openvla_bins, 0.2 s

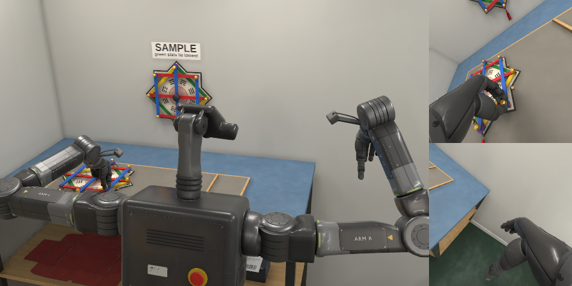R 411 65 1287, 2 92 39, 28 -38 88, 96, tips 15 -12 123, 21 106 124, 4 106 125, -13 107 122, -28 104 102. L -403 156 1697, 3 92 39, -2 39 -92, 7, tips 15 -35 124, 24 -57 126, 7 -56 125, -10 -42 59, -22 -41 54. Base. Camera 853, -3 -92 -39

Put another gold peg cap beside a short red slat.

128 128 128 128 128 128 255 128 128 128 128 128 128 128 128 128 128 128 128 128 128 128 127 130 129 128 128 128 0 128 128 128 128 128 128 128 128 128 128 128 128 128 128 128 128 128 128
